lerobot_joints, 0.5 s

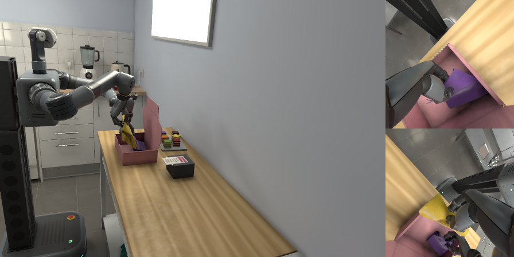R joints 42 90 -21 130 119 -96 -134, 442 -248 1027, 48 26 -84, -87 -2 -50, 0, tips 16 45 120, 24 58 124, 6 58 123, -13 54 121. L joints 73 30 -73 103 77 -84 -95, 518 -63 873, 62 -8 -78, 79 3 62, 0, tips 17 -44 121, 25 -59 125, 6 -58 124, -13 -52 121. Torso joints 608. Base. Camera 225 -1598 1478, 38 87 -32, 92 -37 9
{"right_j1.pos": 41.8, "right_j2.pos": 90.2, "right_j3.pos": -21.4, "right_j4.pos": 130.3, "right_j5.pos": 118.8, "right_j6.pos": -96.5, "right_j7.pos": -133.6, "right_grip.pos": 0, "right_thumb_x.pos": 16.2, "right_thumb_y.pos": 45.2, "right_thumb_z.pos": 120.3, "right_index_x.pos": 24.5, "right_index_y.pos": 57.8, "right_index_z.pos": 124.1, "right_middle_x.pos": 5.6, "right_middle_y.pos": 57.8, "right_middle_z.pos": 123.2, "right_ring_x.pos": -13.2, "right_ring_y.pos": 53.8, "right_ring_z.pos": 120.8, "left_j1.pos": 73.2, "left_j2.pos": 29.7, "left_j3.pos": -73.2, "left_j4.pos": 103.2, "left_j5.pos": 76.5, "left_j6.pos": -84.0, "left_j7.pos": -94.6, "left_grip.pos": 0, "left_thumb_x.pos": 17.0, "left_thumb_y.pos": -44.3, "left_thumb_z.pos": 120.9, "left_index_x.pos": 24.6, "left_index_y.pos": -59.4, "left_index_z.pos": 124.9, "left_middle_x.pos": 5.6, "left_middle_y.pos": -57.8, "left_middle_z.pos": 124.3, "left_ring_x.pos": -13.0, "left_ring_y.pos": -52.0, "left_ring_z.pos": 120.6, "t1.pos": 608.0, "forward.pos": 0.0, "left.pos": 0.0, "turn_left.pos": 0.0}

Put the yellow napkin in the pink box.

{"right_j1.pos": 41.8, "right_j2.pos": 90.2, "right_j3.pos": -21.4, "right_j4.pos": 130.3, "right_j5.pos": 118.8, "right_j6.pos": -96.5, "right_j7.pos": -133.6, "right_grip.pos": 0, "right_thumb_x.pos": 20.8, "right_thumb_y.pos": 66.5, "right_thumb_z.pos": 109.3, "right_index_x.pos": 23.5, "right_index_y.pos": 40.9, "right_index_z.pos": 116.9, "right_middle_x.pos": 5.6, "right_middle_y.pos": 51.0, "right_middle_z.pos": 120.1, "right_ring_x.pos": -13.3, "right_ring_y.pos": 53.8, "right_ring_z.pos": 120.8, "left_j1.pos": 72.4, "left_j2.pos": 28.0, "left_j3.pos": -71.4, "left_j4.pos": 98.9, "left_j5.pos": 83.3, "left_j6.pos": -86.3, "left_j7.pos": -98.0, "left_grip.pos": 0, "left_thumb_x.pos": 20.7, "left_thumb_y.pos": -66.9, "left_thumb_z.pos": 109.4, "left_index_x.pos": 22.6, "left_index_y.pos": -40.0, "left_index_z.pos": 116.6, "left_middle_x.pos": 5.6, "left_middle_y.pos": -49.1, "left_middle_z.pos": 120.2, "left_ring_x.pos": -13.1, "left_ring_y.pos": -51.9, "left_ring_z.pos": 120.5, "t1.pos": 608.0, "forward.pos": 0.0, "left.pos": 0.0, "turn_left.pos": 0.0}
